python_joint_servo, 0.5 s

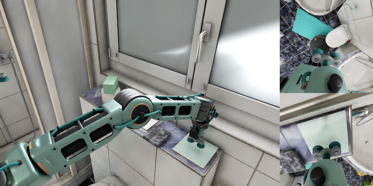R joints 123 54 -41 43 -27 -63 6, 393 -821 47, -1 0 -100, -71 -71 1, 40. L joints 157 -10 51 81 42 -72 10, 455 -56 332, 0 0 -100, 0 -100 0, 40. Torso joints 702. Camera -200 -547 668, 85 -4 -52, -4 -100 1
right.servo_j([2.146, 0.949, -0.708, 0.749, -0.465, -1.108, 0.106])
right.gripper.move(0.040)
left.servo_j([2.737, -0.180, 0.888, 1.410, 0.729, -1.264, 0.180])
left.gripper.move(0.040)
torso.move(0.702)

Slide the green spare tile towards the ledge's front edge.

right.servo_j([2.027, 0.988, -0.614, 0.710, -0.447, -1.067, 0.090])
right.gripper.move(0.000)
left.servo_j([2.738, -0.178, 0.888, 1.412, 0.729, -1.262, 0.180])
